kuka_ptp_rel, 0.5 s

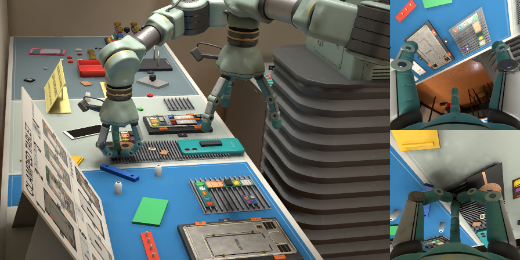R joints 83 1 -102 49 -114 91 -11, 608 -8 16, 0 0 -100, -84 -54 0, 10, tips 0 -13 133, 12 7 132, -11 7 132. L joints 113 55 -102 121 -110 109 -60, 409 263 221, 0 0 -100, 0 -100 0, 142, tips 0 82 147, 71 -41 147, -71 -41 147. Torso joints 365. Base. Camera 786 1410 696, -23 -89 -39, -97 22 6

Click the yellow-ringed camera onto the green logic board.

R: PTP_REL {A1 1.70, A2 0.62, A3 0.07, A4 1.80, A5 0.36, A6 1.33, A7 0.38}
R: GRIP(0.0)
